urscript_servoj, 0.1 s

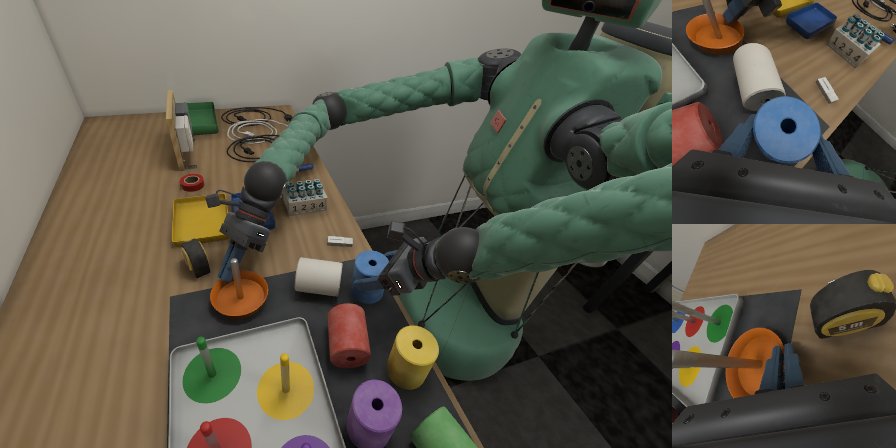R joints 75 8 -78 81 -123 53 48, 888 304 27, 43 58 -70, 54 -78 -31, 4. L joints -18 131 -10 136 -57 -4 -22, 595 354 64, 52 -48 -71, -67 -74 1, 70. Torso joints 520. Camera 773 789 592, -16 -73 -66, -99 15 8
servoj([1.3023, 0.1324, -1.3681, 1.4130, -2.1399, 0.9222, 0.8323]) # right
rq_move(245) # right
servoj([-0.3181, 2.2817, -0.1828, 2.3725, -0.9890, -0.0662, -0.3809]) # left
rq_move(94) # left
set_torso([0.520])

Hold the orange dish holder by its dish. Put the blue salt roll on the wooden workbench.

servoj([1.3026, 0.1320, -1.3685, 1.4124, -2.1388, 0.9230, 0.8321]) # right
rq_move(210) # right
servoj([-0.3242, 2.2834, -0.1817, 2.3728, -0.9882, -0.0713, -0.3815]) # left
rq_move(47) # left
